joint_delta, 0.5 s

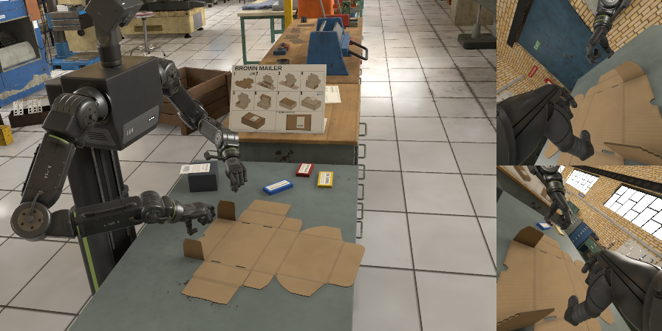R joints -7 49 -30 125 53 -31 -19, 372 -109 122, 22 30 -93, 54 75 38, 29, tips 13 11 91, 13 68 91, 5 37 63, -8 34 56, -18 33 50. L joints -10 45 -25 125 54 -35 -23, 371 108 121, 22 -30 -93, -55 75 -37, 29, tips 13 -11 91, 13 -67 92, 5 -37 62, -8 -33 55, -18 -33 50. Torso joints 829. Base. Camera 1020 -1177 900, -38 82 -43, 92 39 -6

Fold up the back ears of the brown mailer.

R646499465286761525293501t500500500i500500500m500500499r500500500l500500500 L640505479289727528318501t500500499i500500500m500500500r500500500l500500499 B500500500
